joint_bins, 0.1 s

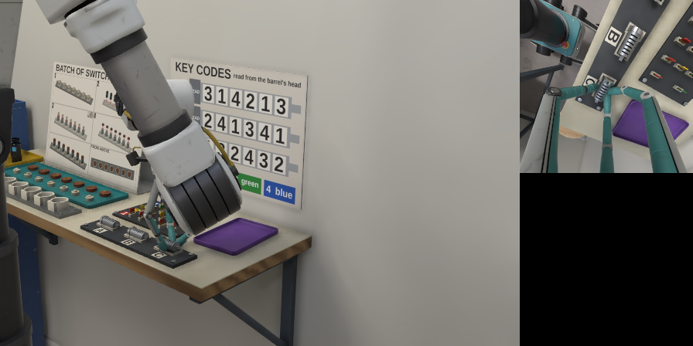R joints 16 25 -55 117 28 -104 68, 378 -67 24, 0 0 -100, 100 -10 0, 14, tips 0 -23 200, 6 6 199, -5 6 199. Torso joints 525. Camera -488 -880 524, 79 55 -28, 58 -82 3

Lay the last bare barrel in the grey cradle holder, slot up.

128 128 128 128 128 128 128 23 128 127 128 129 129 128 127 129 128 128
